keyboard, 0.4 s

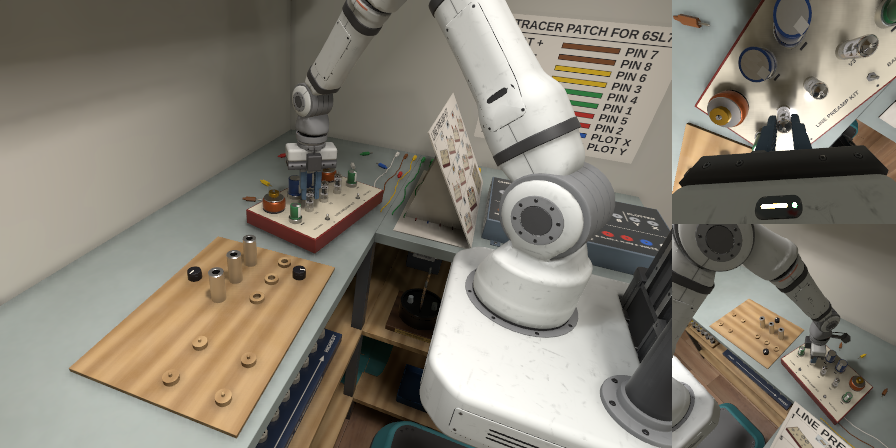R -35 445 861, 0 100 0, 97 0 24, 20. Base. Camera 537, 3 52 85, 100 -6 0

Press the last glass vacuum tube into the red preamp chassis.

> f14 s1 x10
